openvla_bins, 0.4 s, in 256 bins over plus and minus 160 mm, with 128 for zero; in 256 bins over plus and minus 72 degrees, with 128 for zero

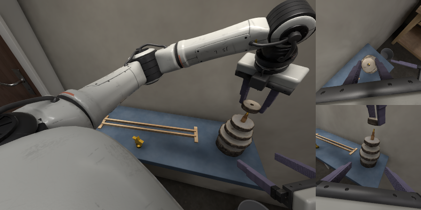R 329 181 435, -15 -13 98, 98 -11 14, 128. L 311 -4 445, 31 54 78, 63 50 -59, 52. Base. Head 49 40. Camera 516, 0 -77 -64

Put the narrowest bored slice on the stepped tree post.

128 128 128 128 128 128 255 130 133 132 128 128 128 84 128 128 128 128 128
